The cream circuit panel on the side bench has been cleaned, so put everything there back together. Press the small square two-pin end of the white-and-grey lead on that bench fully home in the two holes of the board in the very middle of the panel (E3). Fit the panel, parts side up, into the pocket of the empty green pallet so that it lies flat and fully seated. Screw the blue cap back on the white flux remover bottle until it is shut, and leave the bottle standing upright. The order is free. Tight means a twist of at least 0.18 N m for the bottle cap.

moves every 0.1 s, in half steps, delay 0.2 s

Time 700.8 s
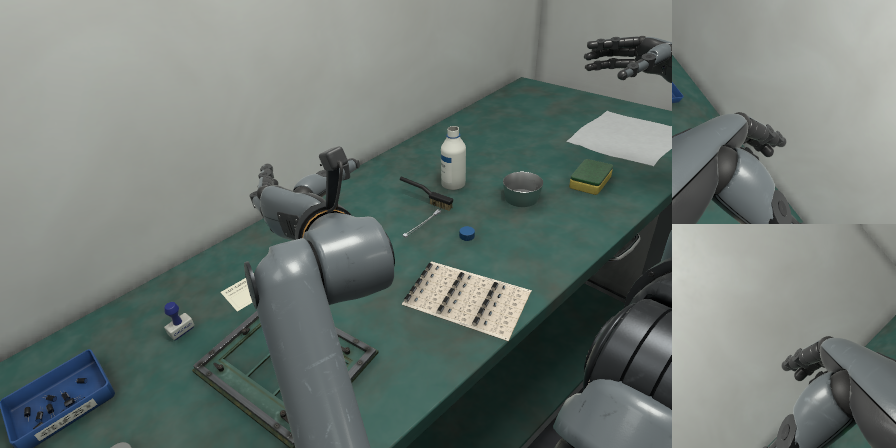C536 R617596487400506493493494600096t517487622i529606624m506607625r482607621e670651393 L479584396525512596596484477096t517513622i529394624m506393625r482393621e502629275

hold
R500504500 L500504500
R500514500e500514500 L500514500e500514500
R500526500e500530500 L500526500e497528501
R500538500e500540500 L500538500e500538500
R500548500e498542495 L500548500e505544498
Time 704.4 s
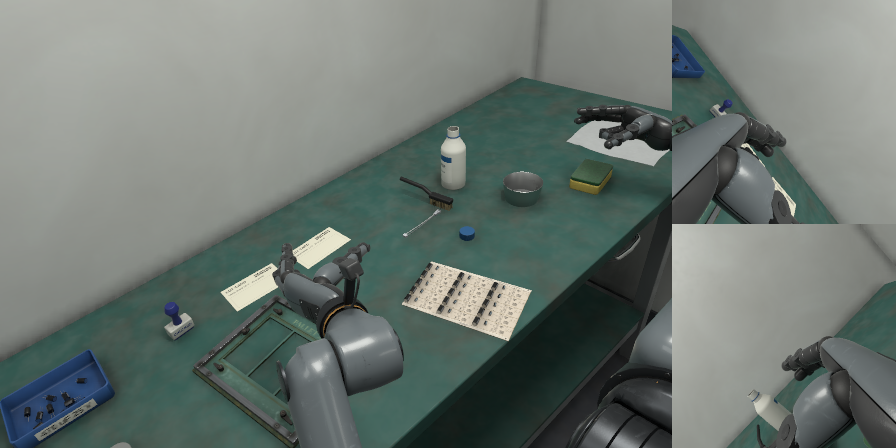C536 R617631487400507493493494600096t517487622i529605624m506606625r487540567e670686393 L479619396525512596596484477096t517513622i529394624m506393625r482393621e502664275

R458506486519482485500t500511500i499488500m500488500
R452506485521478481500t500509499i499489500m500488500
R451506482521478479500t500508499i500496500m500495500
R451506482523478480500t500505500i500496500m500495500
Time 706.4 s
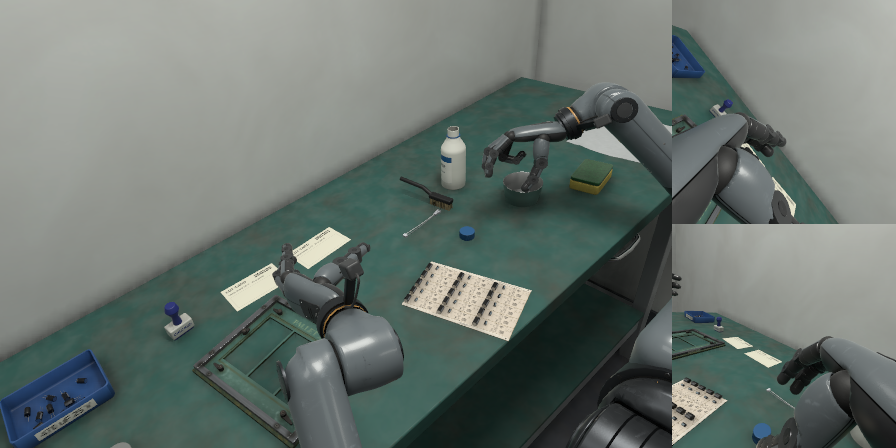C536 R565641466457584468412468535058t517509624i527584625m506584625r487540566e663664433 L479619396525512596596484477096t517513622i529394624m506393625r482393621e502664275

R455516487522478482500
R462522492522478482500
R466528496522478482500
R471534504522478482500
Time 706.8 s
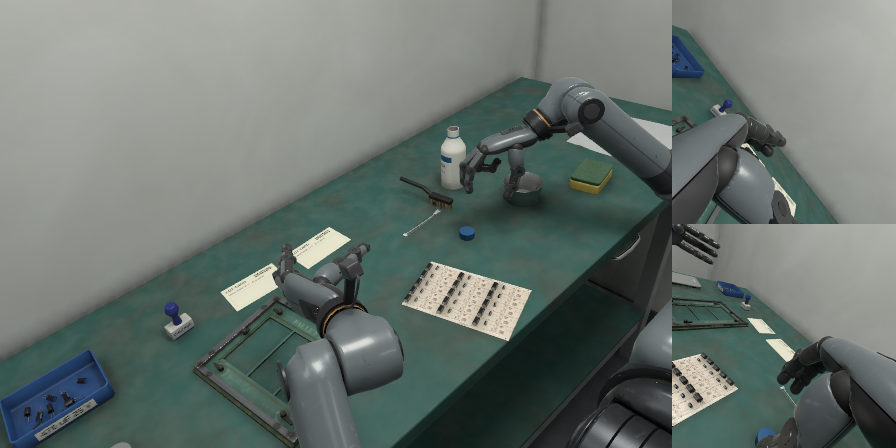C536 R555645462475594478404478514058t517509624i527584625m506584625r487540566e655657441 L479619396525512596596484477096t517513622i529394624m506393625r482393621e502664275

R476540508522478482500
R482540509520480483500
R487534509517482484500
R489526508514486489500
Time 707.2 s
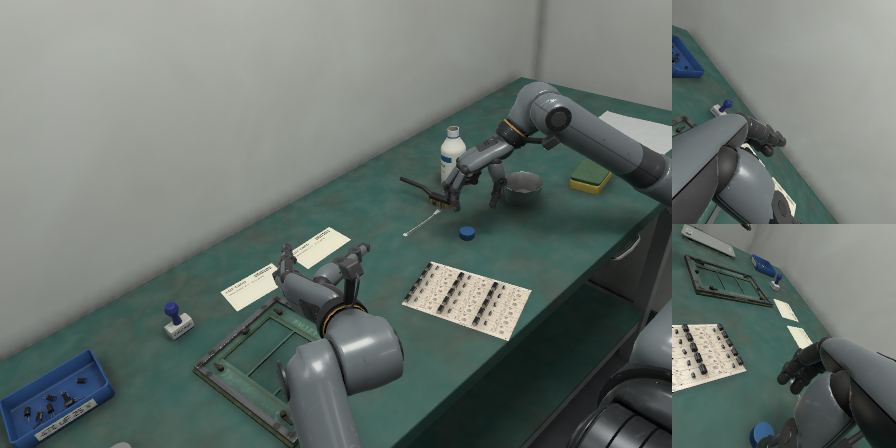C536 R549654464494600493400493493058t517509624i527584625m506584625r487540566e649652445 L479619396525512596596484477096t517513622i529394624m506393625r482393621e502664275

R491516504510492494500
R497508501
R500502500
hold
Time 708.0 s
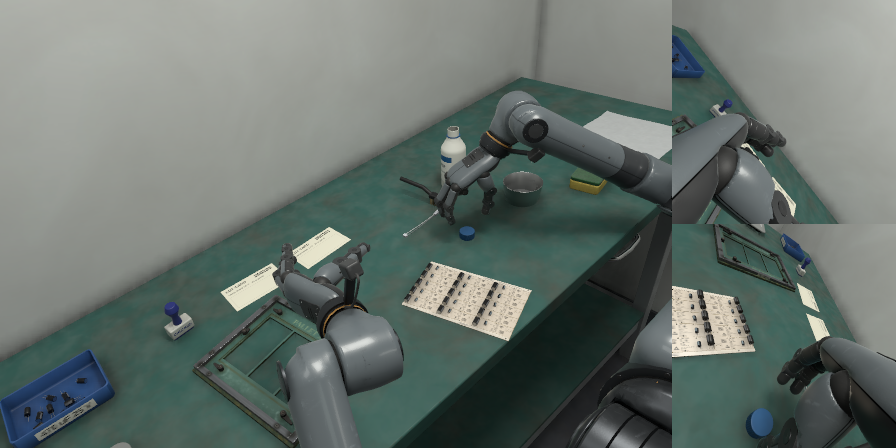C536 R547660466500600500401500486057t517510624i527584625m506584625r487540566e646652446 L479619396525512596596484477096t517513622i529394624m506393625r482393621e502664275

R502538501t500504500m500498500
R500530500t500514498i500493499m500493498r500501498
R501524498t500501500i500499500m500499500r500501500
R500512500t500509499i500494499m500495499r500500499
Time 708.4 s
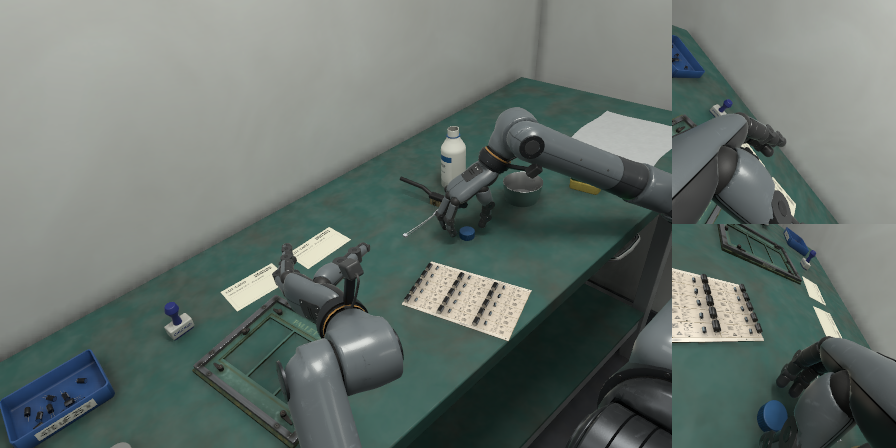C536 R547668466500600500401500486045t517517623i526578625m506578624r487540566e648655444 L479619396525512596596484477096t517513622i529394624m506393625r482393621e502664275

Rt500494501i500502501m500502501r500500501
Ri500502500
Rr500500501
Rt500503500i500497500m500497500 Lr500502500
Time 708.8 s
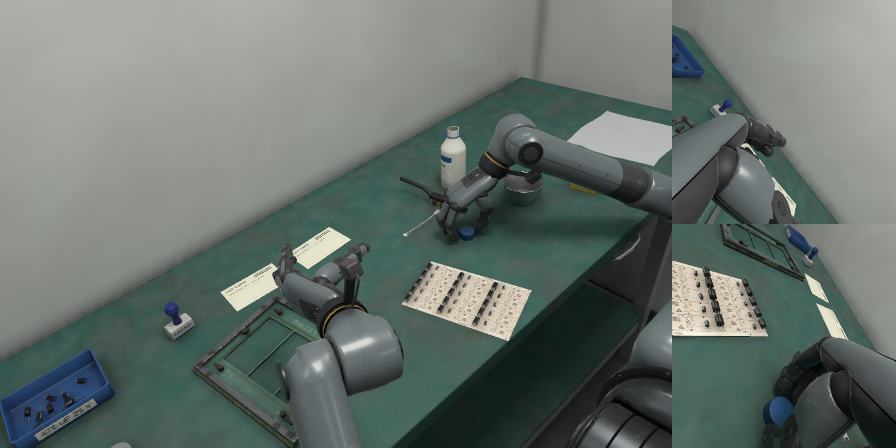C536 R547670466500600500401500486042t517518623i526577625m506577624r487541566e648656443 L479619396525512596596484477096t517513622i529394624m506393625r482393621e502664275

Rt500506500i500495500m500495500 Lt500495501i500503501m500502500
Rm500495500 Lt500499501i500501501
Rt500505500i500495500m500495500 Lt500494502i500503501
Rt500504500i500495500m500495500 Lt500502500i500499500
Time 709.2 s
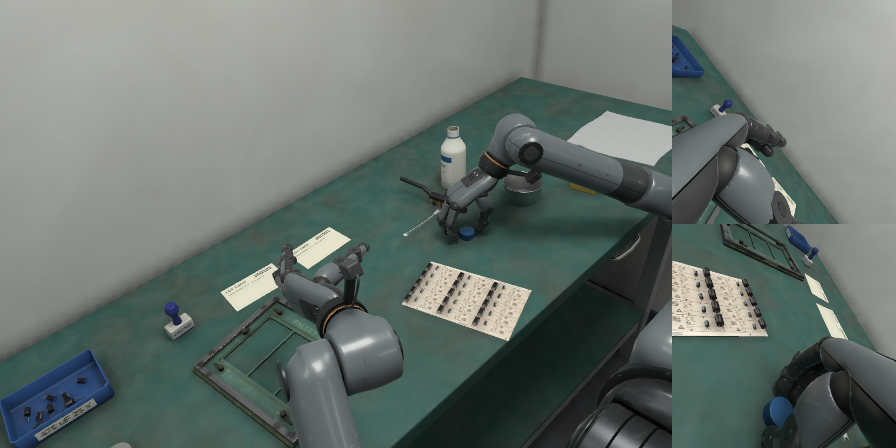C536 R547670466500600500401500486034t517522624i526573625m506572625r487541566e648656443 L479619396525512596596484477096t517510623i529396624m506395625r482395621e502664275

Rt500504500i500495500m500495500 Li500499500
Rt500504500i500495500m500495500
Rt500499500i500495500m500499500
Ri500495500
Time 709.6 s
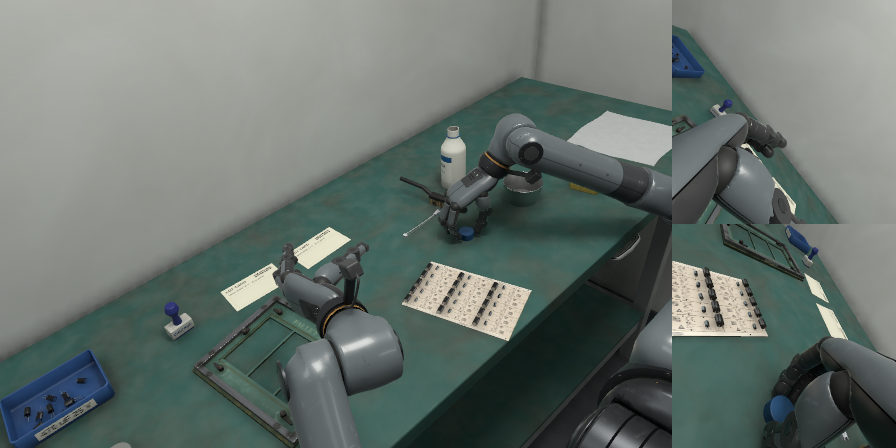C536 R547670466500600500401500486027t517524624i525567625m506568625r487541566e648656443 L479619396525512596596484477096t517511622i529396624m506395625r482395621e502664275

Rt500508498i500497499m500496498
Rt502524493i499492497m500489496r500500498
Rt502526492i499492497m500489496r500500497
R500496500t503526492i499490497m500487496 L503500504
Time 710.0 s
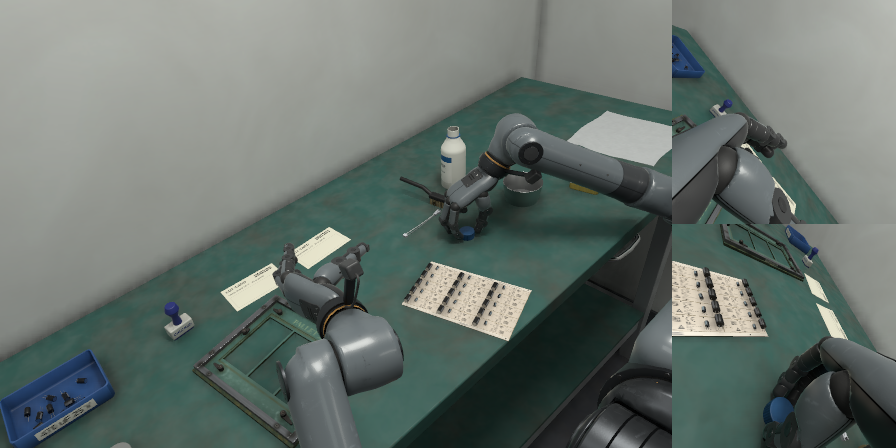C536 R547670466500600500401500486024t517525623i525565624m506567624r487541566e648656443 L479619396525512596596484477096t517511622i529397624m506395625r482395621e502664275

R500476500t503526492i499489497m500486495r500500497 L513506520499502502500
R500452500r500500497 L522510540498504504500
R500432504m500485494 L534516562498504504500
R501418512t502525491r500500497 L542520577496506504500e465498561
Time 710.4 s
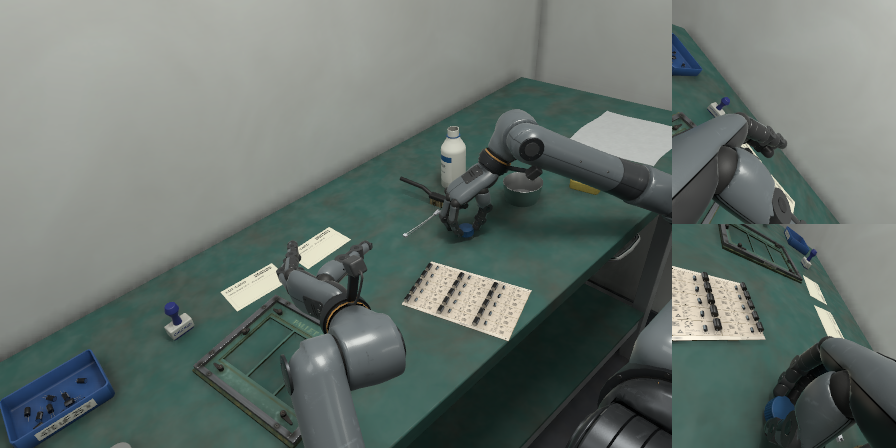C536 R547663466500600500401500486022t517527623i525565624m506568625r487541562e647654445 L482621402527514595596485475096t517511622i529397624m506395625r482395621e500664277

R502412528 L547522584495506506500e465502574
R502416546 L550522588495506506500e471504581
R503422562r500501497 L550522588495508506500e478504585
R504426573t503527490i499488496m500484493 L551522590495508506500e485506589
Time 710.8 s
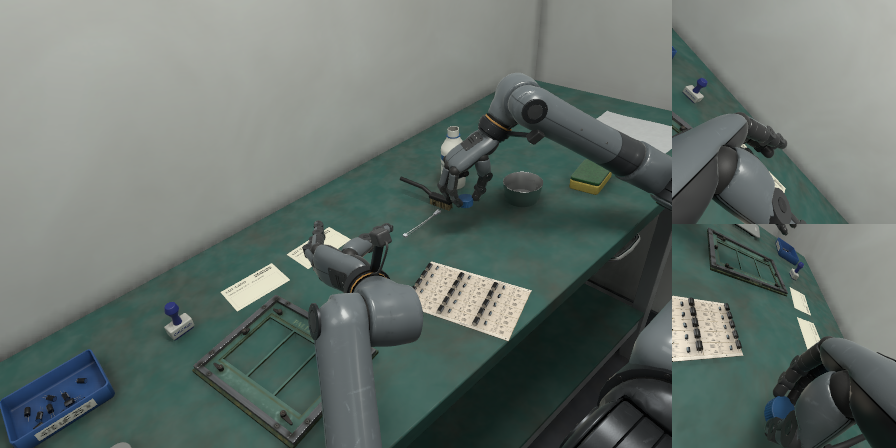C536 R548644473500600500401500486022t517528623i525565624m506568625r487541559e642645449 L493626421531518593595488471096t517511622i529397624m506395625r482395621e493664293

R504428580t503530488i499486495m500482492 L551524590496508504500
R504432582t504533486i499484494m500481491r500501499 L551522590496506504500
R504442582t504535485i499483494m500480491 L551524590495506506500
R504454582i499484494 L551524590496508507500e513502587
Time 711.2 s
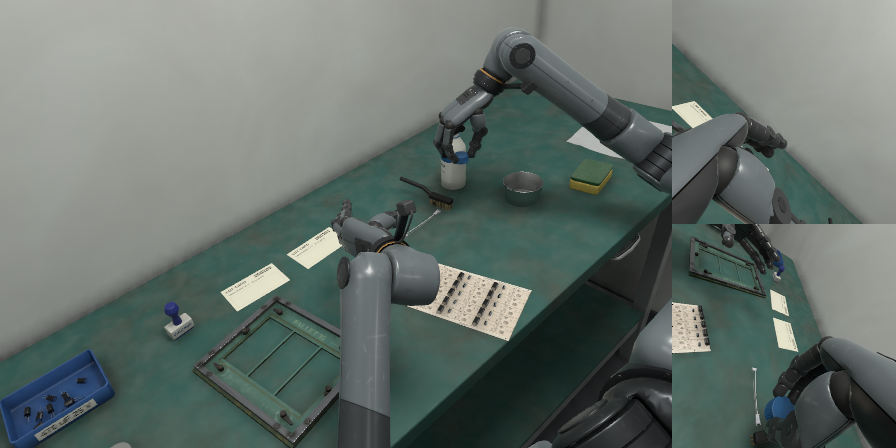C536 R548630489500600499401500486022t517528623i525564624m506567625r487542557e632631453 L503631438535522591594491466096t517511622i529397625m506395625r482395621e491665313

R505472583503500499500r500501500 L551522590496508507500e520502586
R504490580 L552522589495508506500
R504502572 L549522585496506504500
R504506564 L545522580496506504500
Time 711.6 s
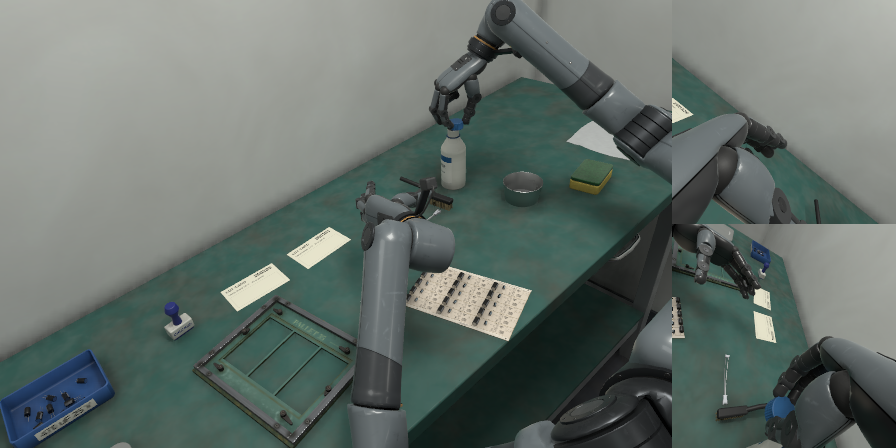C536 R549623507500600499401500486021t517528623i525564624m506567624r486543556e621617453 L515636458539527588592495460096t517511622i529397625m506395625r482395621e494664332

R502512546 L546520583496506504500
R502516523 L548520587496506504500e535484578
R501514512i499485495 L552522589495508506500e536478576
R502506505t503528489i499488496m500484493r500500499 L555524592495508506500e528458574
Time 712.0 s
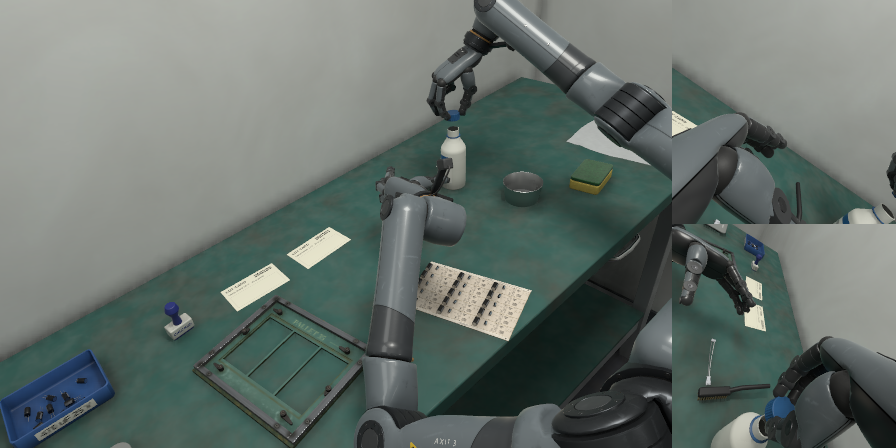C536 R550626517500600500401500486021t517528623i525564624m506567624r486543557e612607450 L525641477543532585590497456096t517511622i529397625m506395625r482395621e500661348

Rt503525491i499490497m500485494 L548520582497506505500e525452566
L539516569498504504500e528458556
L529512550498504504500e524468541
L518508531e515476528
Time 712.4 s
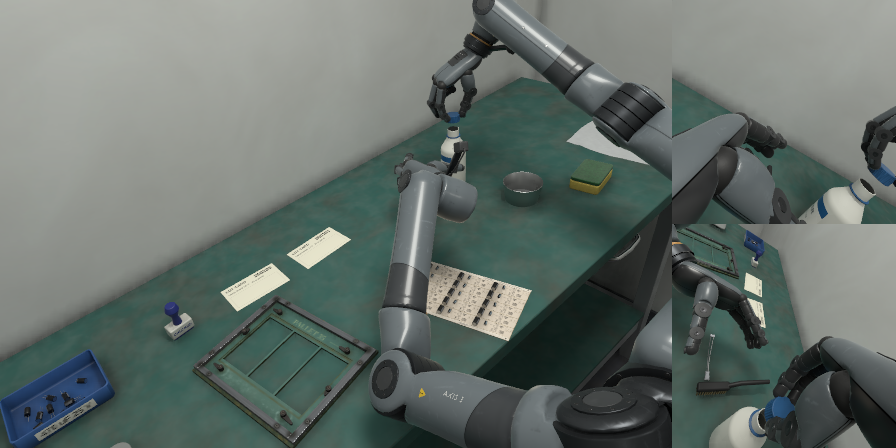C536 R550627518500600500401500486022t517527623i525565624m506567624r486543556e612607450 L536646495546536581587500451096t517511622i529397625m506395625r482395621e506651363

L510504516
L502502505498500499500
hold
hold
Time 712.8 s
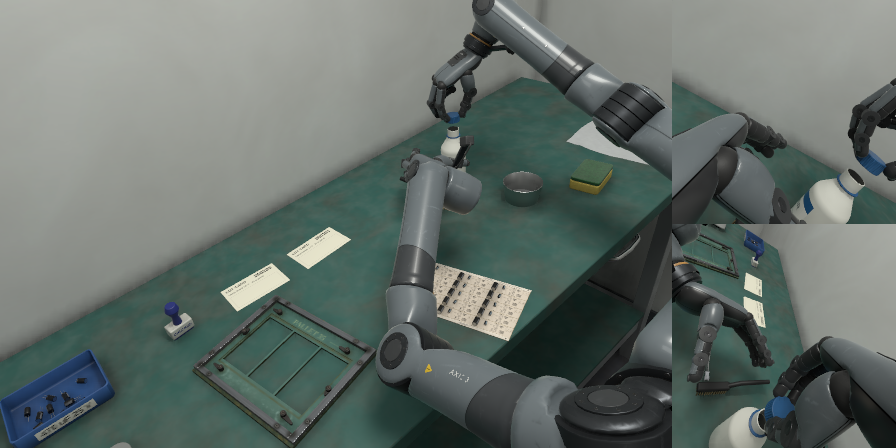C536 R550627517500600500401500486022t517528623i525565624m506567624r486543556e612607450 L539647499546537580587500450096t517511622i529397625m506395625r482395621e508648366

L510506516503500499500t500497501i500501500m500501500r500501500e507488513
L520512532t500494501i500504500m500505500r500505500e513468524
L525514539504500497500i500504500e515452532
L525516539504500497500t500498500i500499499m500501500r500504500e519444534
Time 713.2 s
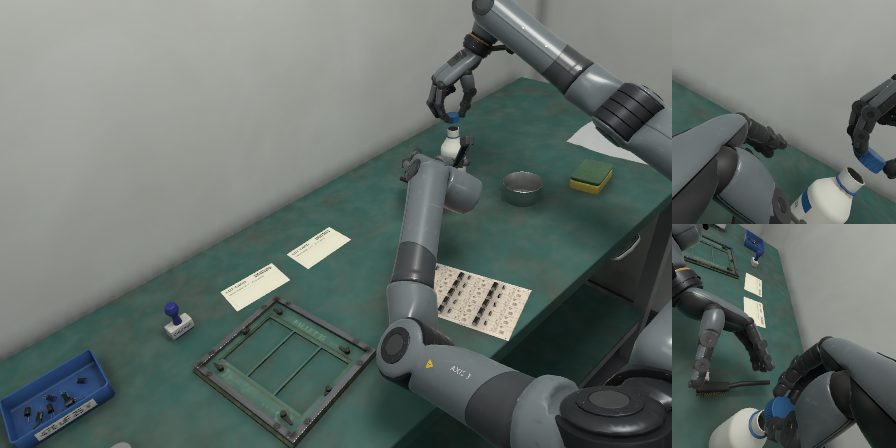C536 R550626517500600500401500486022t517528623i525565624m506567624r486543556e611607450 L541649503547536581587500450093t517509623i528401626m506396625r482397621e510645369

L525516539505500498500t500494501i500500499m500502500r500502500e527444536
L525514539505500498500t499500500i501495498e538448537
L523516538504498497500t500496501m500501500e549456536
L525516539504498497500t500492501i500497499m500502500e560462532
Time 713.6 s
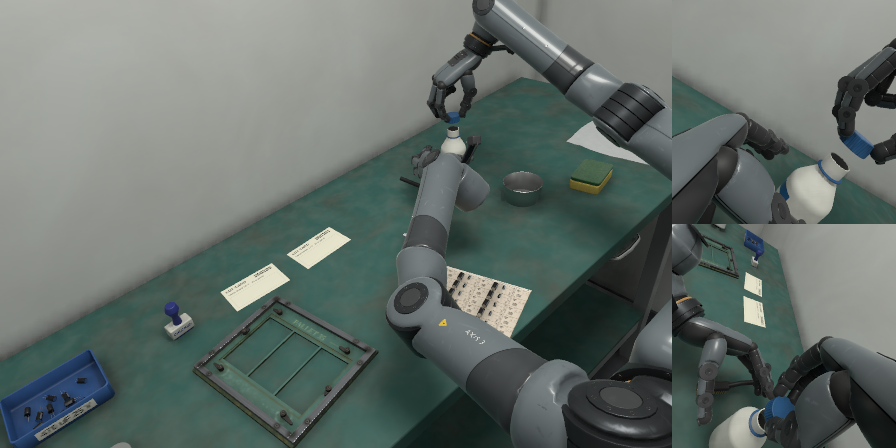C536 R550627517500600500401500486022t517528623i525565624m506567624r486543556e612607450 L547653512548532582586500450083t517503624i528406627m506400625r483401621e516633377

L524516541504500497500t500502500i501494498m500501500e575472533
L523514538504500497500t500504499e586480529
L519510530504498497500
L514510521
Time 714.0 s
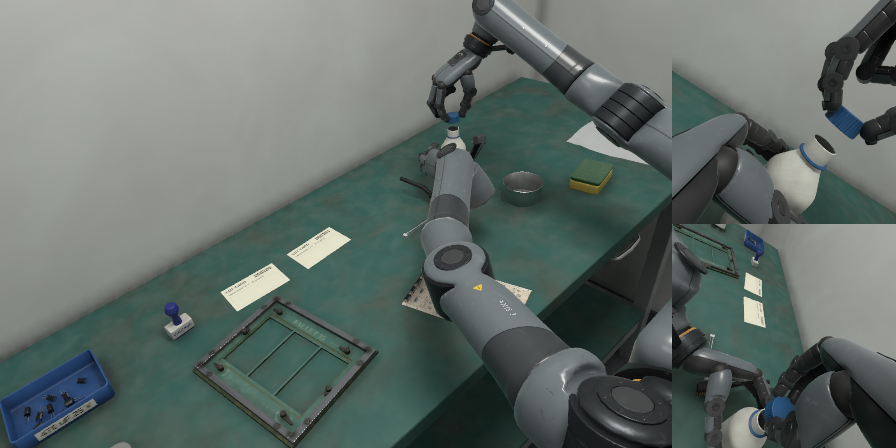C536 R550627518500600500401500486022t517528623i525565624m506567624r486543556e612607450 L552656521548529583586500450084t517503624i528404627m506401625r483401621e532626384

Rt501525492r500500501
hold
L498500499
hold
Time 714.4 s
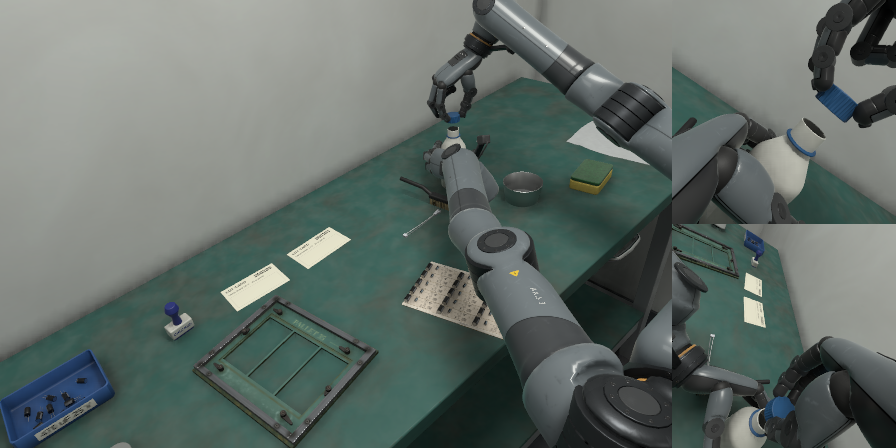C536 R550627517500600500401500486022t516527623i525564624m506567624r486543556e612607450 L554657523548528583587500450086t517505623i528404626m506401625r483401621e542625386

Lt500496500i500497498m500503500r500503500
Lt500494500i500499498m500505500r500505500
Lm500505500r500505500
Lt500495500m500505500r500505500
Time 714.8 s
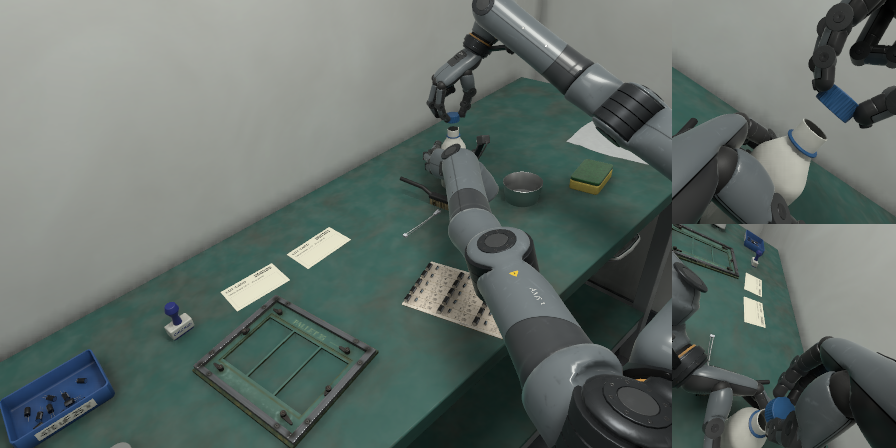C536 R550627517500600500401500486022t516527623i525564624m506567624r486543557e612607450 L554657523548528583587500450082t517502624i528403626m506404624r483403621e542625386

Lt500495500i500502499m500505500r500505500
Rt503526491 Lt500494500i500505500m500505500r500505500
Lt500495500i499506500m500505500r500505500
Lt500495500i499506500m500505500r500505500
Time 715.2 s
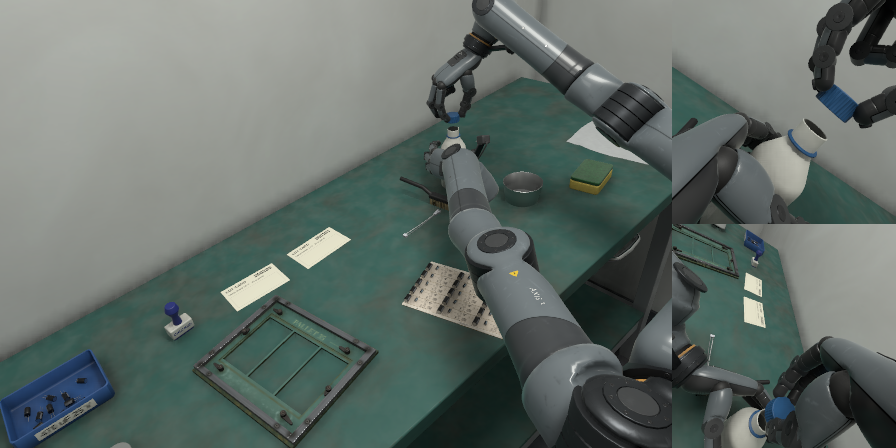C536 R550627517500600500401500486022t516527623i525564624m506567624r486543557e612607450 L554657523548528583587500450070t517495624i528407625m506410624r484410621e542625386

Lt500495500i499506500m500505500r500505500
Lt500495500i499506500m500505500r500505500
Lt500496500i499506500m500505500r500505500
Lt500496500i499505500m500505500r500505500
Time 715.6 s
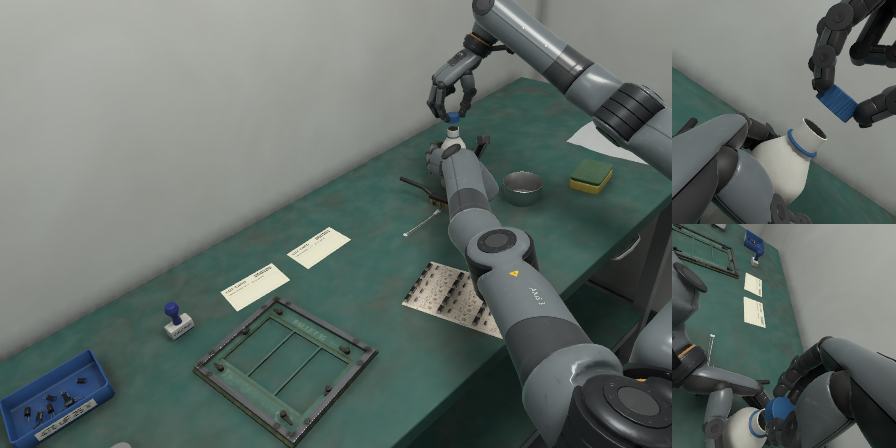C536 R550627517500600500401500486022t516527623i525564624m506567624r486543557e612607450 L554657523548528583587500450058t517489624i527414625m506416625r484416621e542625386

Lt500496500i499505500m500505500r500505500
Lt500496500i499505500m500505500r500505500
Lt500496500i500505500m500505500r500505500
Lt500496500i500505500m500505500r500505500
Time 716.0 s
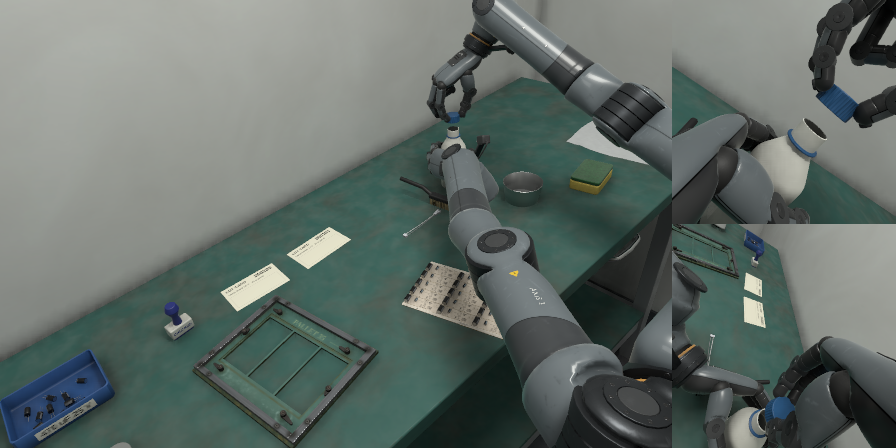C536 R550627517500600500401500486022t516527623i525564624m506567624r486543557e612607450 L554657523548528583587500450048t517486624i527420625m506422625r485421621e542625386

Lt500496500i500505500m500505500r500505500
Rt504526491 Lt500496500i500505500m500505500r500499500
Lt500502500i500505500m500505500r500499500
Li500505500m500505500
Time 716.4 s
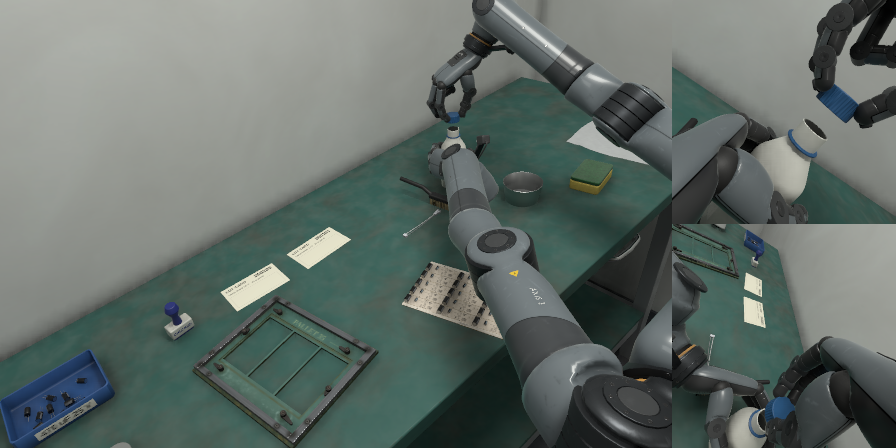C536 R550627517500600500401500486022t516527623i525564624m506567624r486543557e612607450 L553657523548528583587500450039t517482624i526426625m506428625r485424621e542625386

Li500505500m500505500
Li500505500m500505500
Li500505500m500505500
Li500499500m500506500
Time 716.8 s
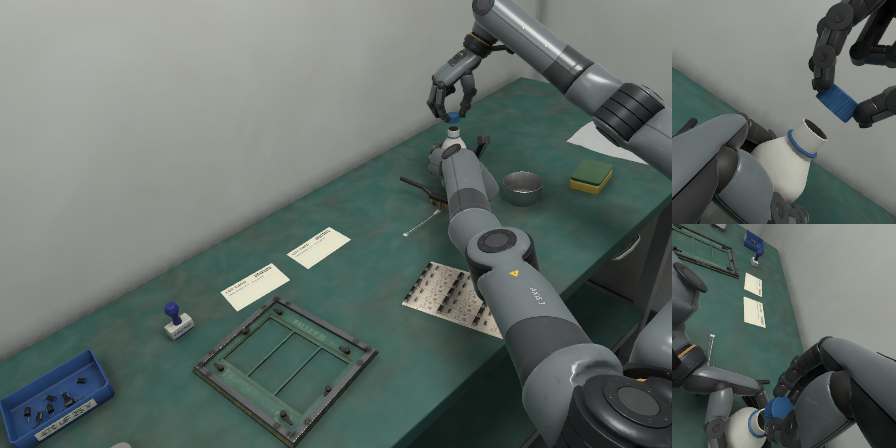C536 R550627517500600500401500486022t517527623i525564624m506567624r486543557e612607450 L553657523548528583587500450036t517485624i525432625m506434625r485423621e542625386

Lt500499500m500506500
Lt500497500i500501500m500501499
Lt501482498i499510498m500504498r500502500
Lt502468493i499518495m500508496r500504499
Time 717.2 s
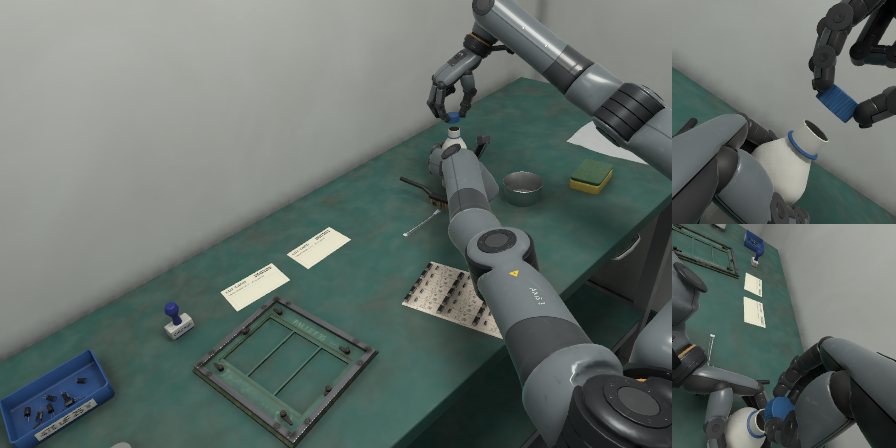C536 R550627517500600500401500486022t517527623i525564624m506567624r486543557e612607450 L554657523548528583587500450035t517486624i526431625m506436626r485423621e542625386

Lt504461487i498521492m500512494r500506499
Lt503465488m500512494r500506499
Li498520493m500513494
Lt503470491m500513495r500506499
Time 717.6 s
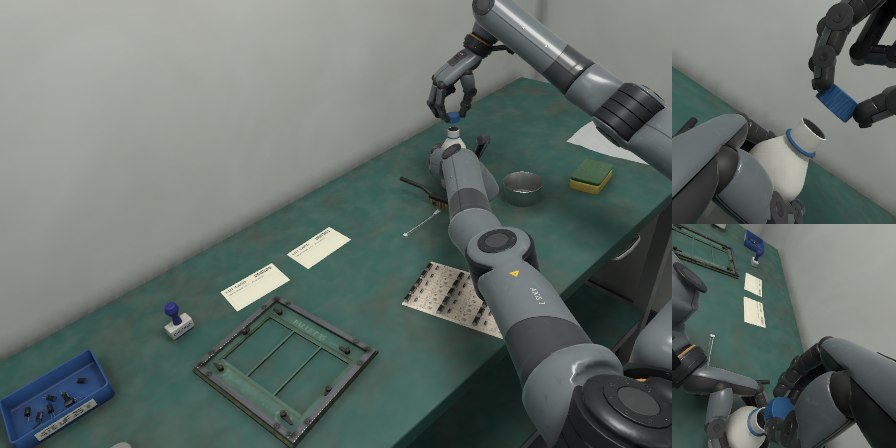C536 R550627517500600500401500486022t517527623i525564624m506567624r486543557e612607450 L554657523548528583587500450022t517476621i525436622m506438624r485426621e542625386

Li498519495
R500500500
R499510497
R498520495
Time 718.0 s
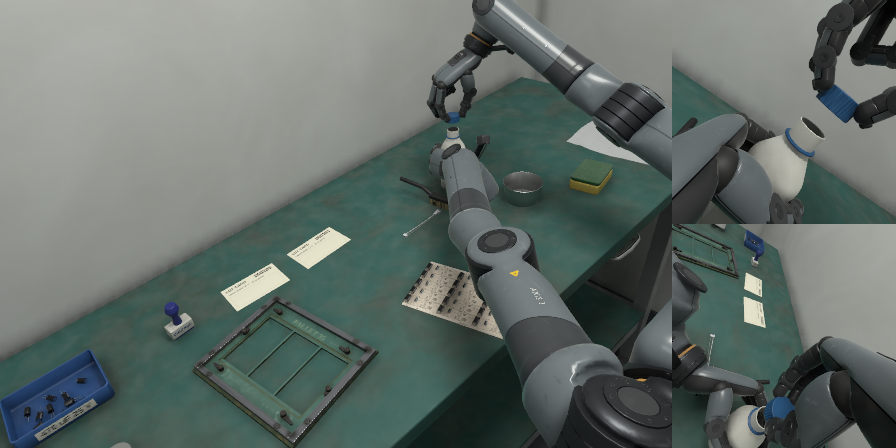C536 R550627518500600500401500486022t517527623i525564624m506567624r486543557e612607450 L554657523548528583587500450023t516477621i525436623m506439624r485427621e543625386

R500524496 Lt504468490i498520493m500511495
R499520497
R499516497
R499514497
